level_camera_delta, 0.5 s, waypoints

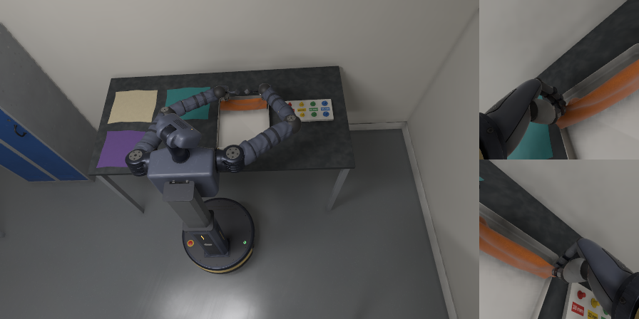R -7 1616 1260, 0 100 0, 2 0 100, 0, tips 15 38 125, 17 52 126, 6 45 63, -10 43 56, -22 42 51. L -233 1622 1268, 0 100 0, -2 0 -100, 0, tips 17 -43 123, 23 -56 125, 7 -52 125, -10 -43 56, -22 -42 51. Base. Camera 1734, -8 88 46, 100 9 0

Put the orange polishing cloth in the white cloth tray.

R492542459500500500500t503525490i503477490m500500500r500500500l500500500 L492541456500500500500t500483493i498511496m499508496r500500500l501500500 B500500500
